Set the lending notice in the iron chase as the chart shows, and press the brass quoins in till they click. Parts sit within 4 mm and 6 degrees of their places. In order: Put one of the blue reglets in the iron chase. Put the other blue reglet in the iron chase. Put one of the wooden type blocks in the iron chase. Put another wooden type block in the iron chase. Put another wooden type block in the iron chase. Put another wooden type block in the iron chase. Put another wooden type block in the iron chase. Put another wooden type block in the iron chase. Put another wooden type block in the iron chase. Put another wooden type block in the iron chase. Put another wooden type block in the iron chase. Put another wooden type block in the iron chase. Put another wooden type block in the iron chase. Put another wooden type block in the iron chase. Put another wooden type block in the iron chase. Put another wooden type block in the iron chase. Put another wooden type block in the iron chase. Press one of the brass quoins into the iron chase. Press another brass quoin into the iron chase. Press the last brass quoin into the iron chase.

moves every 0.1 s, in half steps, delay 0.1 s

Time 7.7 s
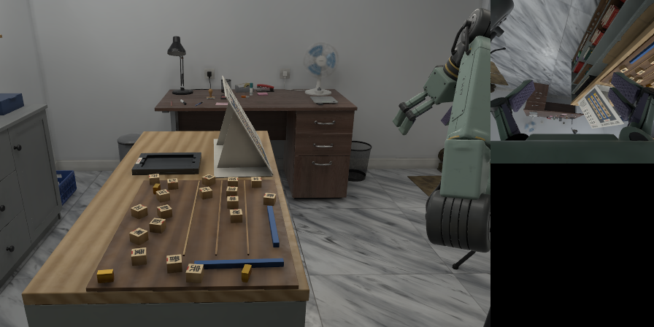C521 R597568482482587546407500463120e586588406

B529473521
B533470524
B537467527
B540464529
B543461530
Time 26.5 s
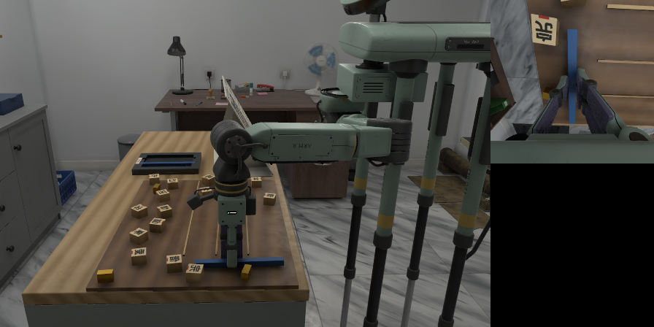C521 R490622433499600500494500600013e574571465

R477448555
R466462581
R461482596498500498500
R458496604
R455498608498500500500
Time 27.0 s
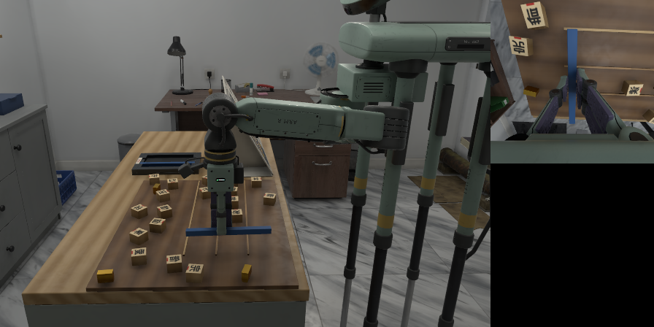C521 R482614453500600498494502600013e570565467

R458500604498500500500e467494502
R458500604498502500500
R458500606498502500500
R458500604498500500500
R458500604498500500500
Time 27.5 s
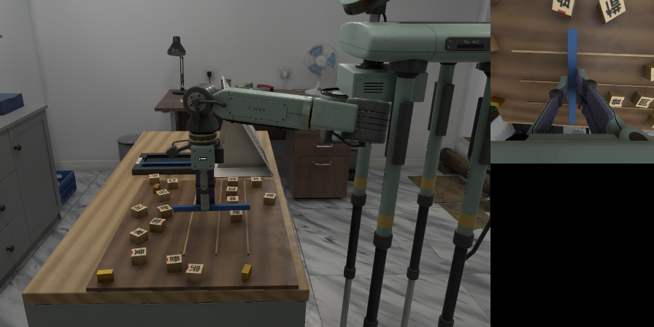C521 R471614481501600495495505600013e559562468

R458500602498500500500
R458500604498500502500
R456500606498500502500
R455500608
R458500604498500500500
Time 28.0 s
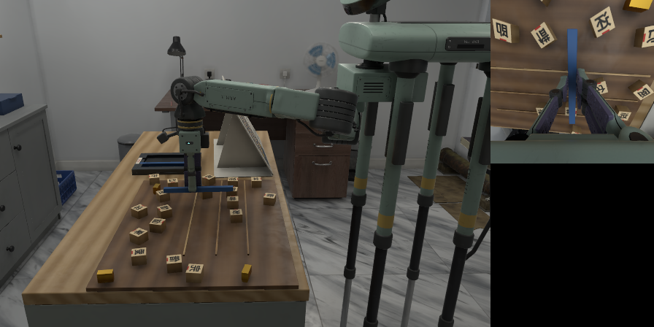C521 R459614508500600493495507600013e541558474

R458500606498500500500
R458498604498500500500
R458498606498502500500
R458500604498502502500
R458500606498500502500
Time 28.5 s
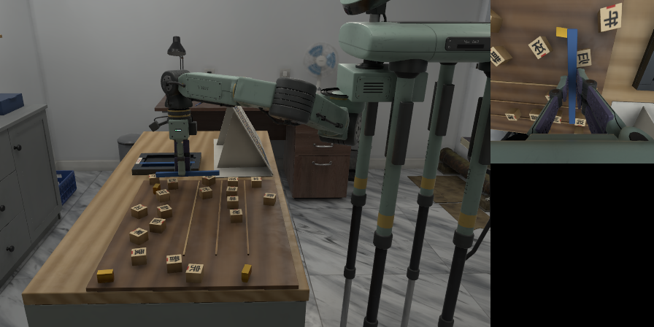C521 R449614535501599490496510599013e519554486

R458500604498500502500
R458500606496500499500
R458500604
R458500606498500502500
R458500606498500502500
